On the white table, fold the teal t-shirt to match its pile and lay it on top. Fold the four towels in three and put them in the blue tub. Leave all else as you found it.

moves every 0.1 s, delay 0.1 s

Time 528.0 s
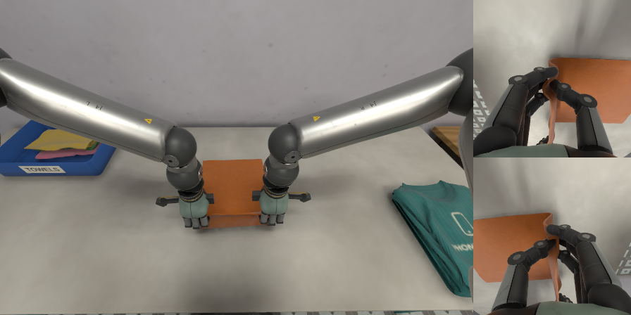C548 R529642325501600499501499400001t500496642i523501644m500514648r477502644e590532319 L475642323500600499498501600000t500505642i523500644m500487648r477499644e414528317 E500548

R499502522492500500500e493501503 L499502521492499499500
R499504522493500500500 L499504521492500499500
R499506520493500500500 L499506520493500500500e511506506
R499507518493499500500 L499507518493499500500e515507507
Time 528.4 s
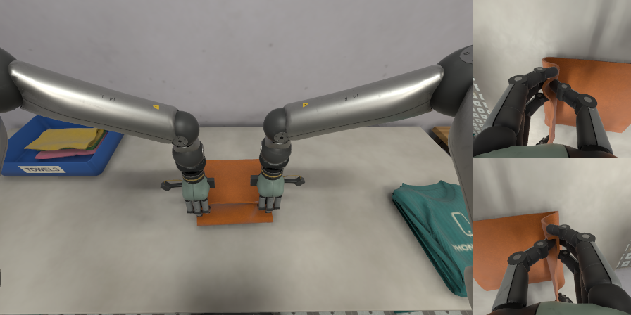C548 R528644335501599487502487401000t500496642i523500644m500514648r477502644e586534320 L475644332501599487498513599000t500504642i523500644m500487648r477499644e417531319 E500548

R500509517493499500500 L500509517493499500500
R499510516493500500500 L499510516494500500500
R499511514494500500500 L499511514494500500500
R499511512494500500500 L499511512494499500500e514519507
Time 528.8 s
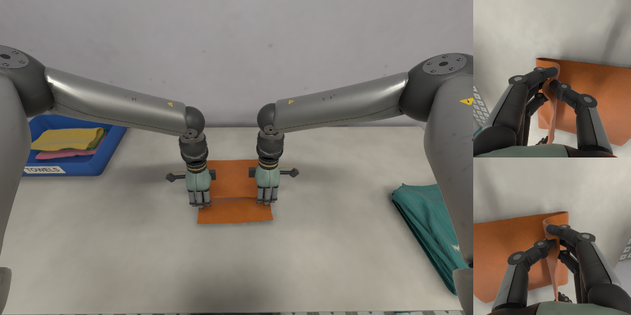C548 R528649342501597476502476403000t500496642i523500644m500514648r477502644e579539323 L475649339501597476497524597000t500504642i523500644m500487648r477499644e423535321 E500548

R500511510495500500500 L499511510494499500500e510521506
R500512509495500500500 L500511508495500500500e513519506
R500511507495499500500 L500510506496500500500
R500509505496499500500 L500509505496500500500
